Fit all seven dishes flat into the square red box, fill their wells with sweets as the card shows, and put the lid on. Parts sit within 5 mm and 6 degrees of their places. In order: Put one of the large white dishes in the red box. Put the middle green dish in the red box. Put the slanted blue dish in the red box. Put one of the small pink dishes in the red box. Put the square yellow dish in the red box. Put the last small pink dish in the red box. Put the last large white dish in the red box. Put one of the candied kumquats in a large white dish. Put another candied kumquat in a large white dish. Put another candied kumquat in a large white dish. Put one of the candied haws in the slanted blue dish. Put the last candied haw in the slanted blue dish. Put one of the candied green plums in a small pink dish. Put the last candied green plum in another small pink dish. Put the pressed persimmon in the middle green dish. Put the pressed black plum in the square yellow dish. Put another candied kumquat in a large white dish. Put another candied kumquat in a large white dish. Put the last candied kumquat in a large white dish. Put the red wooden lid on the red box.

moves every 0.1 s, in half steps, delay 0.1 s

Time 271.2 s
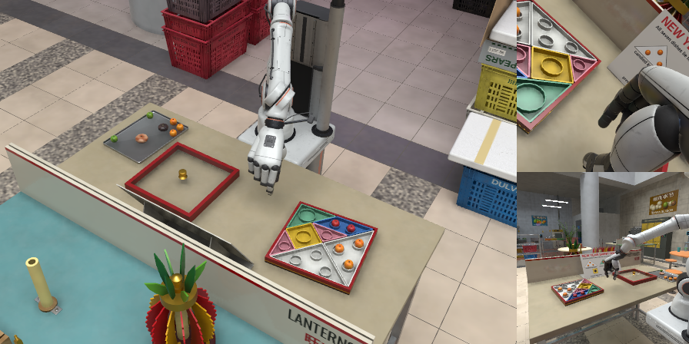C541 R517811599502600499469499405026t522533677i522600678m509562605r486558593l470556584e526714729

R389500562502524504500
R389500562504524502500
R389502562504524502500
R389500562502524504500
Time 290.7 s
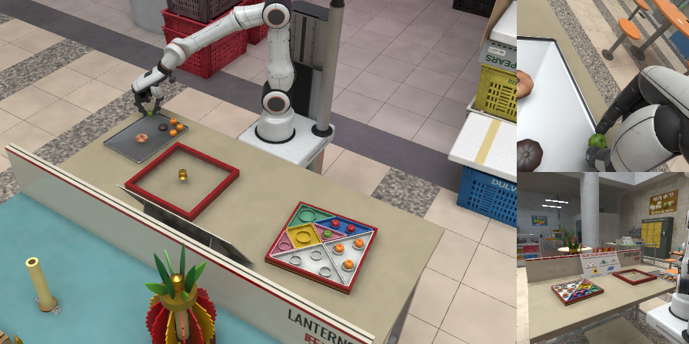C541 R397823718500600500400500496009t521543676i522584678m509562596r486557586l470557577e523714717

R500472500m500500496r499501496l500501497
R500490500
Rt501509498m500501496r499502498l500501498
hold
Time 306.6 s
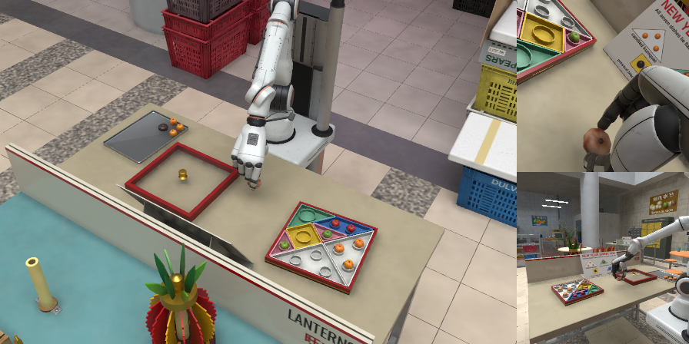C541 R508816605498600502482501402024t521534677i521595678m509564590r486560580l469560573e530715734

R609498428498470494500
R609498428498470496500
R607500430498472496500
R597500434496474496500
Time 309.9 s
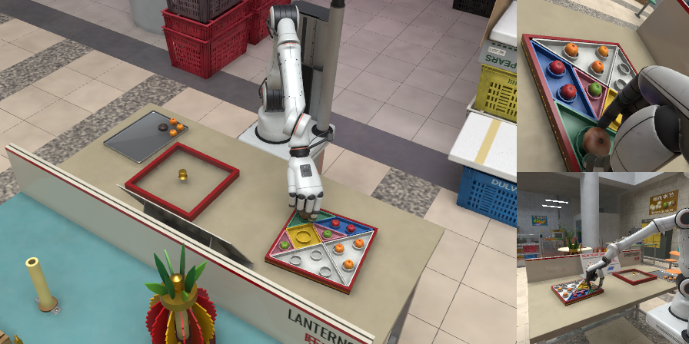C541 R550823578500600499522499402026t522532676i522597678m509561601r486558590l470556581e528715703

R498498502500506500500t500499500i500499500
Ri500501500
R500496502t500498500i500502500
R500484502t500498500i500503500
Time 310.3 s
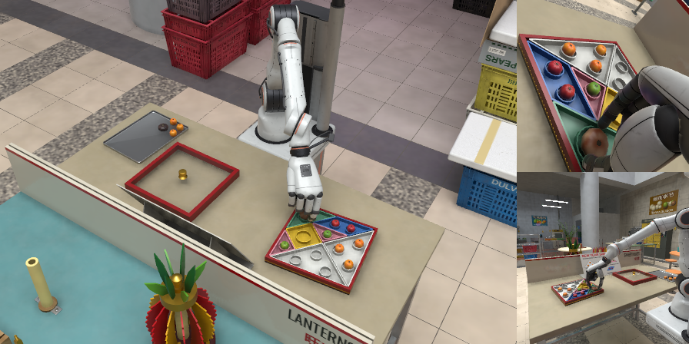C541 R550823578500600499519499402027t521531676i522597678m509561601r486558590l470556581e528715703

R496470502t500494500i500508500m500500501r500500501l500500501
R484468506500502500500t500496500m500500503r500499502l500499502
R468476512500504500500i499505500r500500503
R440486523500512500500m500500503r500499502l500500502
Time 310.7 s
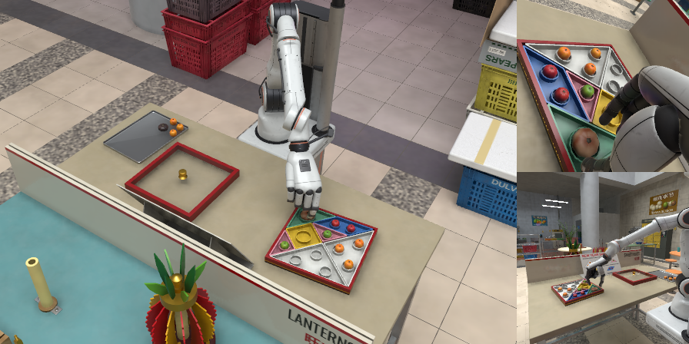C541 R547817579500600499518499402036t521526676i522605678m509561603r486558591l470556583e527714706

R416494531502520500500r500499502
R399498540500526500500
R391500546500528500500
R387500554502530502500
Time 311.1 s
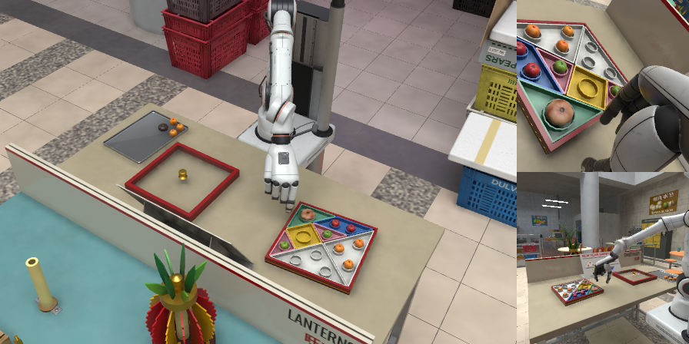C541 R529816586501600499503499400037t521526676i521606678m509561605r486557594l469556584e526714714

R387500558502532502500
R393500560502532502500
R393498562502530504500
R395498566502530504500
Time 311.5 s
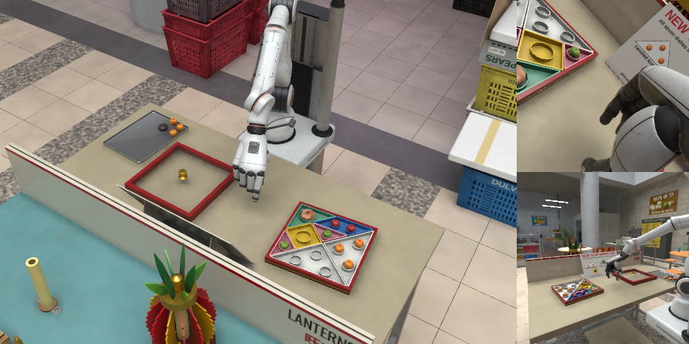C541 R505816598502600499479499402037t521526676i521606678m509561605r486557594l469556584e528714724

R397500570502530504500
R399500572504530504500
R399500576504532504500
R405500577502530504500
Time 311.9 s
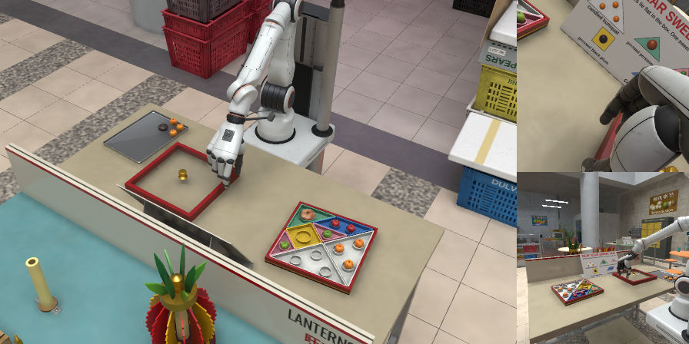C541 R483816612501600499458499409037t521526676i521606678m509561605r486557594l469556584e533715731

R405500583502532502500
R409500585504530502500
R411500587504530504500
R411500591504530504500
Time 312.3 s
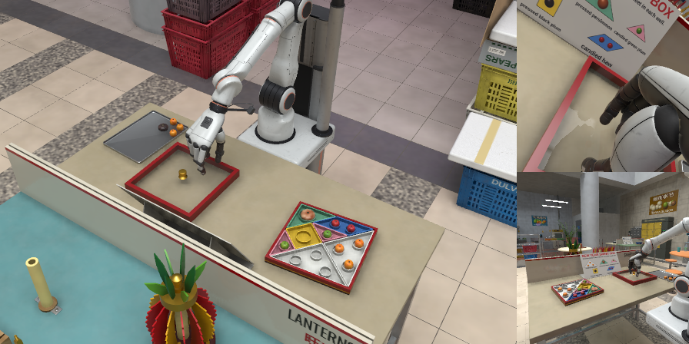C541 R463816630501600498438499421037t521526676i521606678m509561605r486557594l469556584e539716734

R417500591504530502500
R417500595504530502500
R421500597504528504500
R424500599504528504500
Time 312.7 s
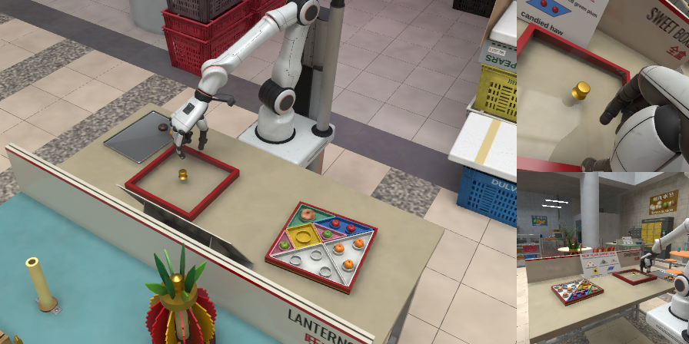C541 R445816649501600498422500437037t521526676i521606678m509561605r486557594l469556584e545717732

R428500601504530502500
R430500603504530502500
R432500605504528502500
R434500607506528502500
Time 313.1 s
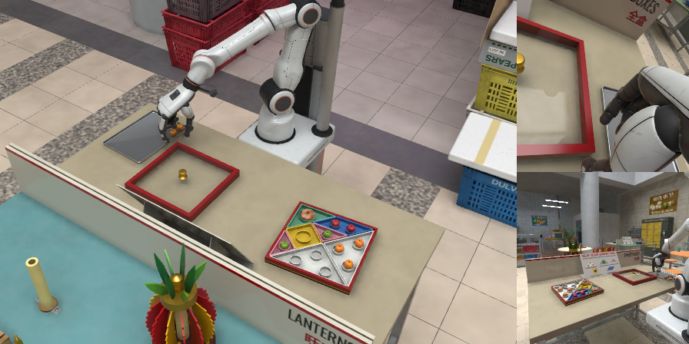C541 R429816671501600498411500455037t521526676i521606678m509561605r486557594l469556584e547716726

R438502605506526502500
R444500599504524502500
R453502589504522502500
R465508567504516502500
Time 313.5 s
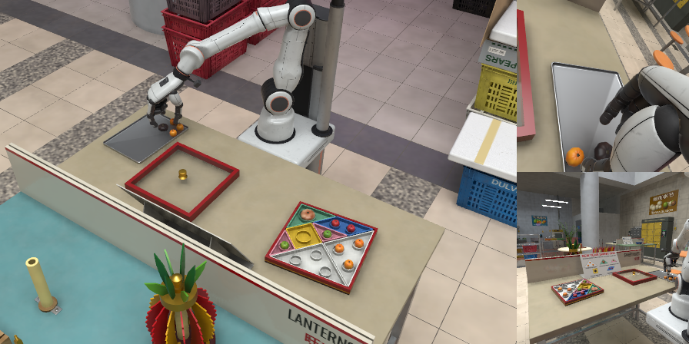C541 R416816692501600498404500473037t521526676i521606678m509561605r486557594l469556584e543715719

R479516544504510502500
R488512522504506502500
hold
hold
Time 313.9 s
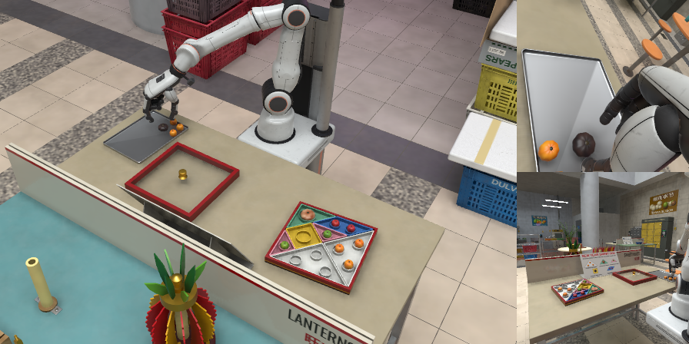C541 R412819700500600499402500479037t521526676i521606678m509561605r486557594l469556584e538714718

hold
hold
hold
R502500498
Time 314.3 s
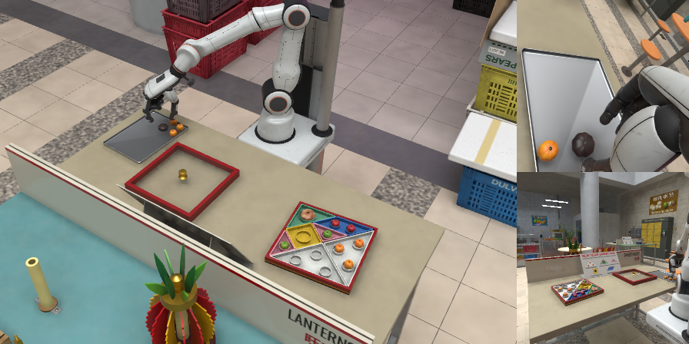C541 R412819700500600500402500479037t521526676i521606678m509561605r486557594l469556584e538714718

hold
hold
hold
R504514492t500505500i500495500
R506526486
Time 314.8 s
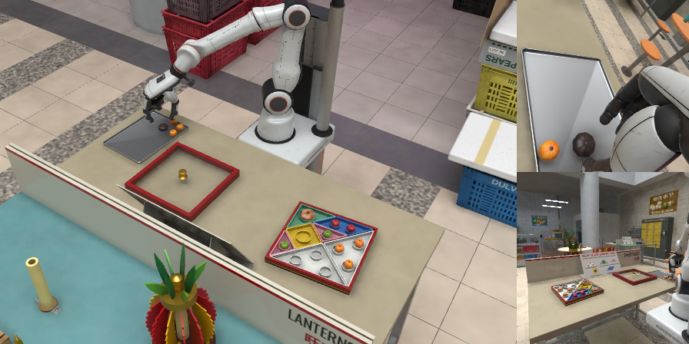C541 R412819700500600500402500479037t521526676i521606678m509561605r486557594l469556584e539714718

R506530488t500504500i500494500
R502526496t500503500i500494500
R500520500t500503501i500494500
R500512500t500503501i500494500
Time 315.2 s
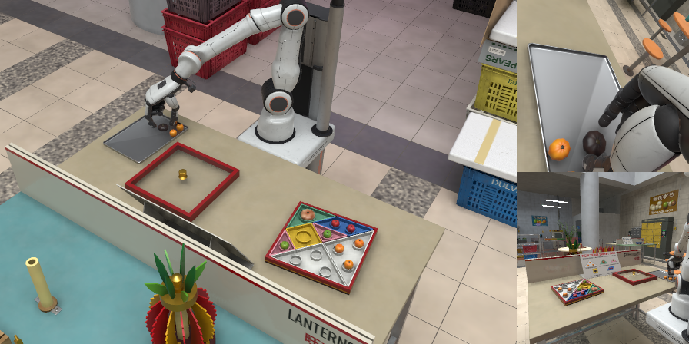C541 R413825698500600500402500479028t521531676i521600678m509561605r486557594l469556584e536714718

Rt500504500i500494500
Rt500506500i500494500
Rt500506500i500494500
Rt500503499i500496499
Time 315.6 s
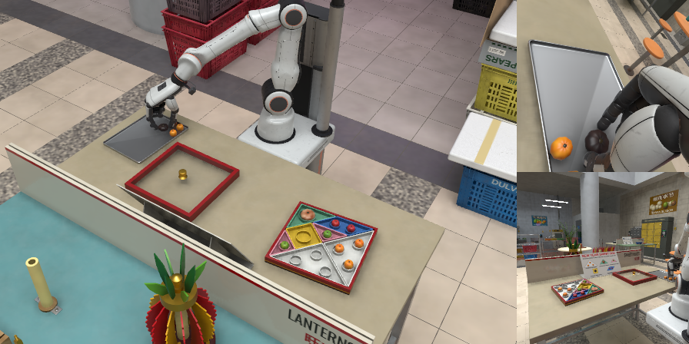C541 R413826698500600500402500479021t521536677i522593679m509561605r486557594l469556584e535714718

R500498500t501506498i501493498m500500498r500501498l501500498
R500494500t501510497i501490496m500500495r500500496l501501496
R500484500i501490497r500500496
R500474500t501511498m500500495r500500496l501501496
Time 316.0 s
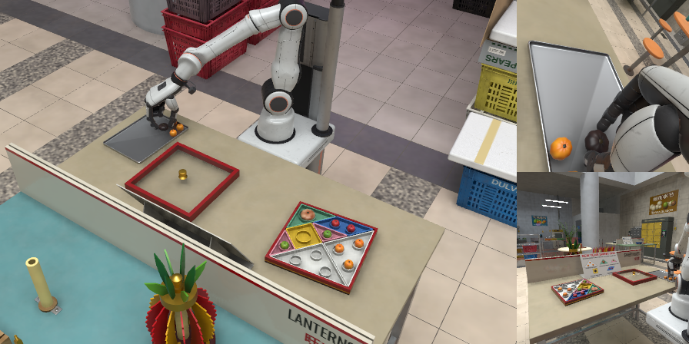C541 R413825698500600500402500479019t521536676i522591678m509562602r486557591l470557581e536714718

R500464500m500500496r500500496l501501497
R502462500m500500496r499500496l500501497
R500472500m500500496r499501496l500500497
Rm500500496r500501496l500501497
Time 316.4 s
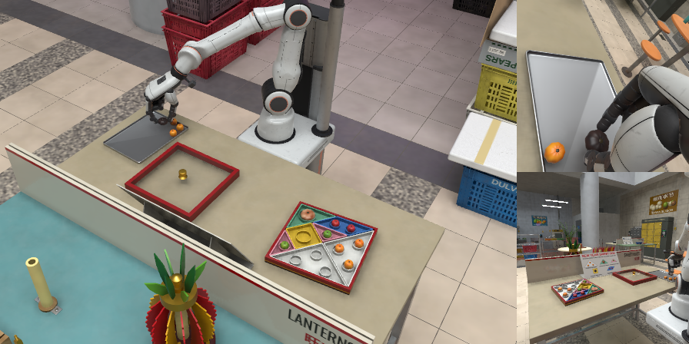C541 R413818698499600500402499479018t522537676i522591678m509562596r486557586l470558577e539715718

Rm500500496r500501496l500501497
Rm500501496r500501497l500501497
R502498498
R510492486500496500500m500502498r499502498
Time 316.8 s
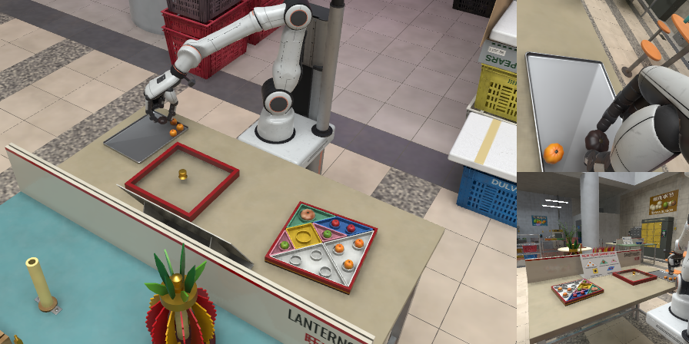C541 R413818698500600500402500479018t522537676i522591678m509563591r486558581l469559573e540715718

R518488470500492500500
R533490445500486500500
R549496423500480498500r500502499
R561500405500474500500
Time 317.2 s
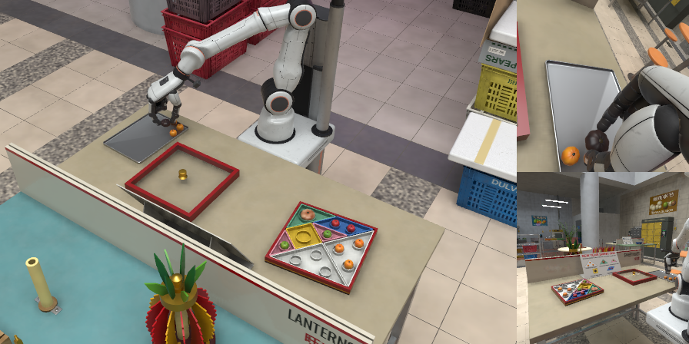C541 R419816689500600500404500472019t521537676i522591678m509564589r486560580l469559573e543715720

R566498395498472500500
R572498393498472498500
R572500395498472498500
R574500397498470498500
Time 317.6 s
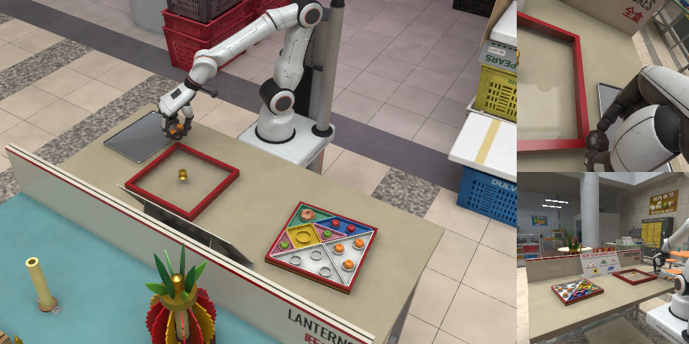C541 R433816667499600502412500453019t522537676i522591678m509564589r486561579l469559572e549717727

R576500395496470496500
R578500397496472496500
R578500399496472496500
R582498397496470498500
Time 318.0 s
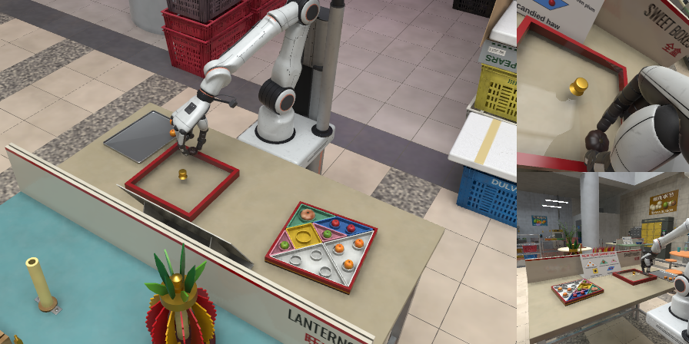C541 R450816645499600502424501435019t522537676i522591678m509564589r486561579l469559572e546717733

R580498401496470498500
R584500401496470496500
R587500403496470496500
R587500403496470496500
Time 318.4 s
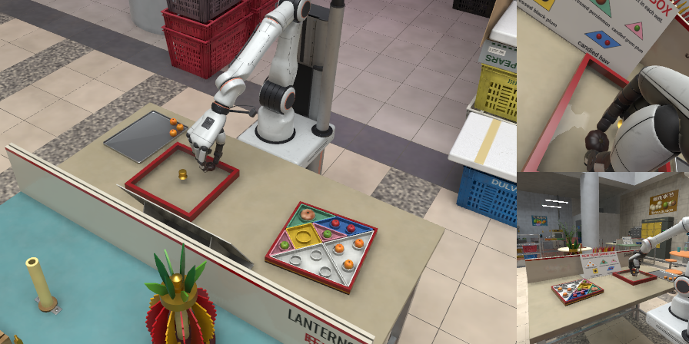C541 R468816624499600502440501420019t522537676i522591678m509564589r486561579l469559572e538716734

R587500407496472496500
R589500407496472496500
R591498407496470496500
R595498409496470496500
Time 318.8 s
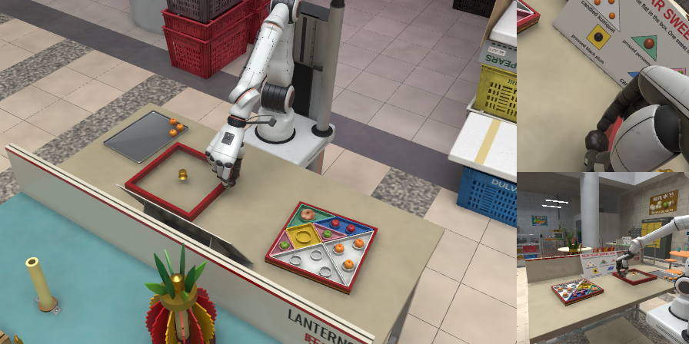C541 R487816604499600502458501409019t522537676i522591678m509564589r486561579l469559572e530714727

R595500411496470496500
R593500413496472496500
R593498415498472496500
R597498414498470496500
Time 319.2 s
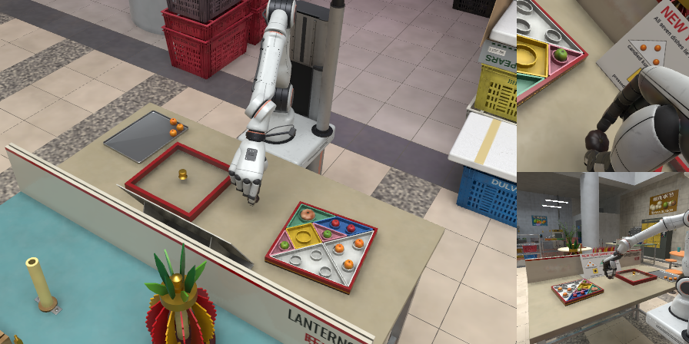C541 R507816585499600502479501402019t522537676i522591678m509564589r486561579l469559572e526714714

R597498418496472496500
R597498420496472496500
R595498423496472496500
R591498429496474496500
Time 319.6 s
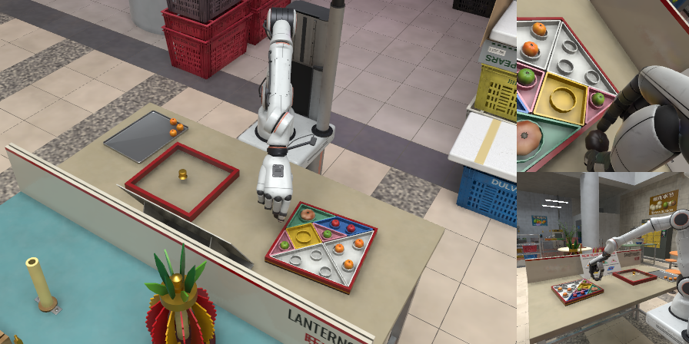C541 R529816567499600502500502400019t522537676i522591678m509564589r486561579l469559572e525715699

R581498439496478496500
R561502455496484496500
R536506471496490498500
R516504488
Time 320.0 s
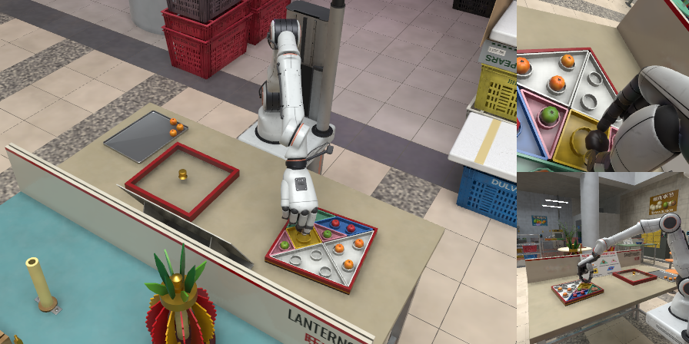C541 R544817556499600501515502401019t522537676i522591678m509564589r486561579l469559572e528719686

R504500496498498496500
hold
hold
R500502504498500500500t500509498i501492498
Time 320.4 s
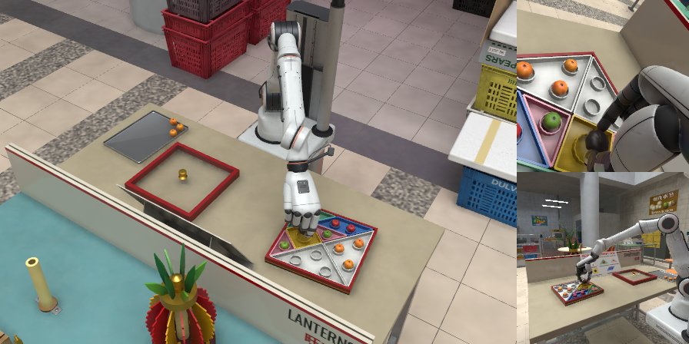C541 R546817554500600501517501401019t522537676i522591678m509564589r486561579l469559572e528720684

R500508504t500507499i501494499
R500518504498502500500t500505499i501495499m500500501r500500501
R500522504t500504499i501496499m500499502r500499502l501499502
R500520504m500499504r500499504l501499503
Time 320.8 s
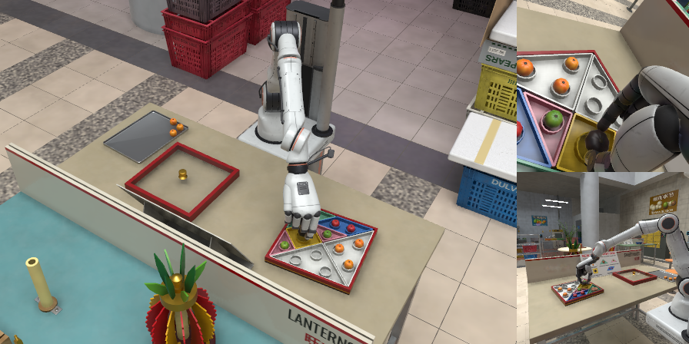C541 R546820555500600500516500401020t521537677i522592678m509564590r486561580l469559573e528720683

R498512500t500503499i500497499m500499505r500499504l501499504
R498506502i500497500m500499505r500499504l501499503
R500502502m499499504r500499503l501499503
Rt500503500m499500503r500499503
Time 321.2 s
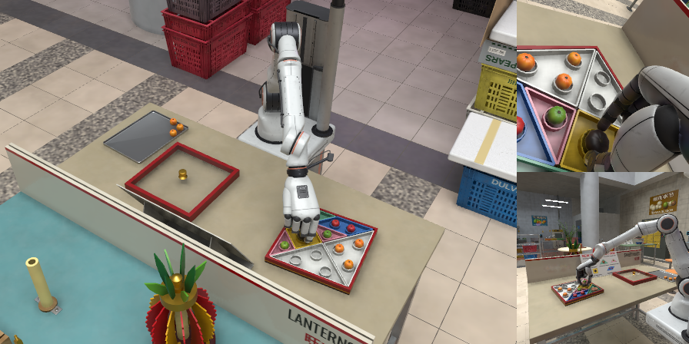C541 R546823554500600500516500401020t521537676i522593678m510562596r486559585l470557577e528721682

Rm500500503l500499502
Ri500497499r500499502
Rm500500502l500500501
Rl501500501
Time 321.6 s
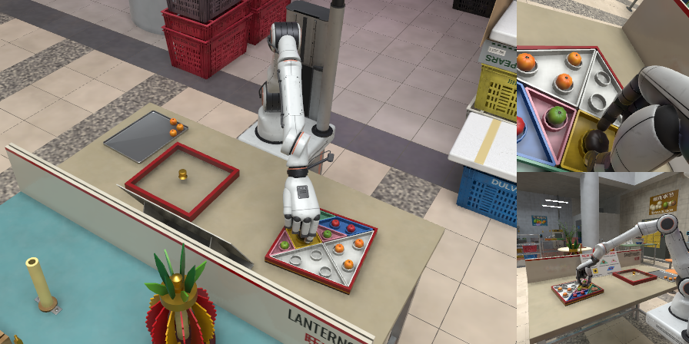C541 R546823554500600500516500401020t521536677i522593678m509562599r486558588l469556580e528721682

Rm500500501
R498496504t501502500r500500501
Rm500500501
Rl500500501
Rt500503499
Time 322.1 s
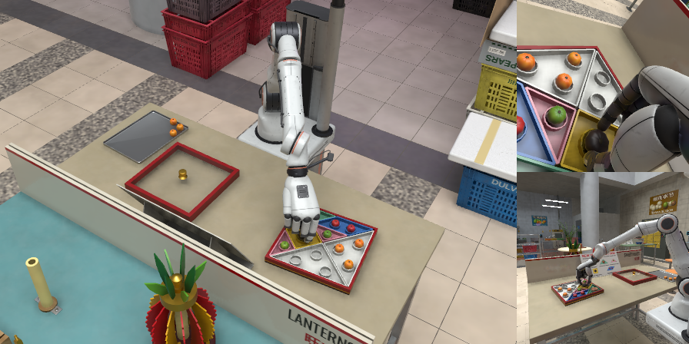C541 R546823555500600500516499401020t521536677i522593678m509561600r486558589l470556580e528720683

hold
hold
R500498504500502500500t500501500i500498500
R500498504500504500500t500500501i500499500
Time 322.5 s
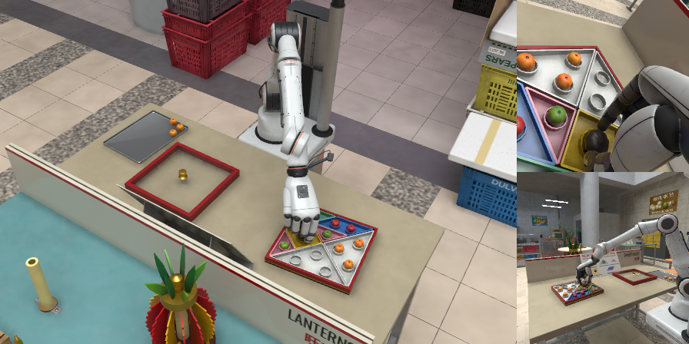C541 R546823555500600500516500401020t521536677i522593678m509561600r486558589l470556581e528720683

Rt500499500i500501500
R498494502t500498500i500502500
R498482502t500498500i500503500
R496468502500502500500t500496500i500506500m500500501r500500501l500500501
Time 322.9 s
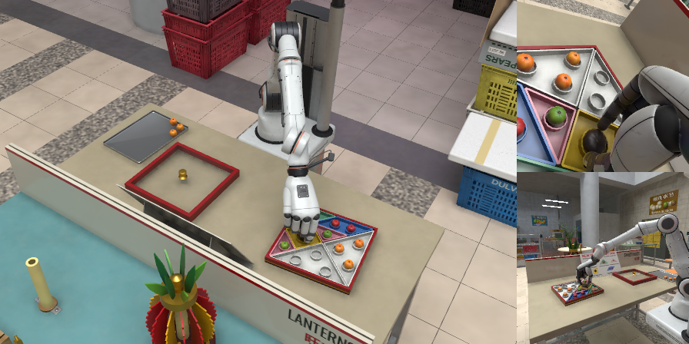C541 R546823555500600500514500401023t521534677i522595678m509562600r486558589l470556581e529720683

R486466512500504500500t500498500m500500503r500500503l500500502
R472474522500508500500l500500502
R449484541500520500500t500501500m499500503r500500503l501500502
R429494559500532500500
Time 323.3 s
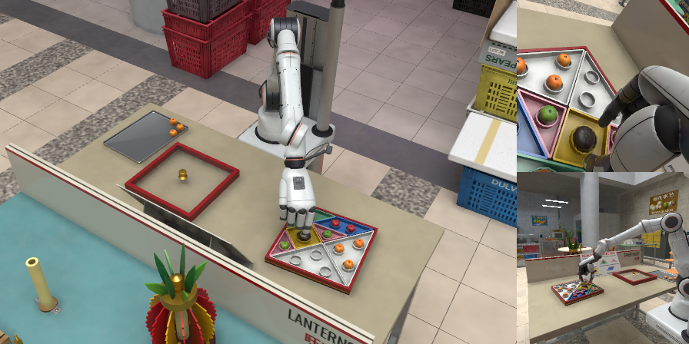C541 R541817558501600499509499400028t521532677i522600678m509561603r486558592l469556583e528719687

R413496573500540502500
R407498579502544502500m500501501l500499501
R405498583502546502500
R403500588502548502500
